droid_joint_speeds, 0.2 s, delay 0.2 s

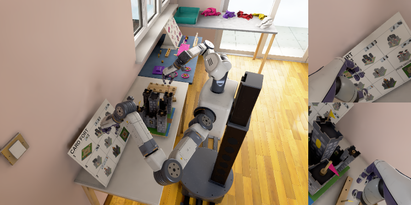R joints 113 58 -84 136 86 -76 55, 413 -132 215, 4 0 -100, 89 46 4, 9, tips 15 30 124, 16 63 126, 6 44 74, -10 40 66, -21 39 59. L joints 119 85 -84 108 83 -91 31, 466 463 271, 0 0 -100, -98 -19 0, 27, tips 15 -26 124, 24 -68 125, 7 -68 125, -10 -40 66, -22 -39 59. Torso joints 487. Base. Camera -45 977 1060, 35 -67 -65, -90 -44 -2

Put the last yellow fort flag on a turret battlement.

[-0.46, 0.27, -0.15, -0.19, 0.04, 0.42, -0.99, 0.91, 0.000, 0.000, 0.000, 0.000, 0.000, 0.000, 0.000, 0.000, 0.000, 0.000, 0.000, 0.000, 0.000, 0.000, 0.000, 0.00, 0.01, 0.00, 0.00, 0.00, 0.00, 0.00, 0.72, 0.000, 0.000, 0.000, 0.000, 0.000, 0.000, 0.000, 0.000, 0.000, 0.000, 0.000, 0.000, 0.000, 0.000, 0.000, 0.000, 0.000, 0.000, 0.00]
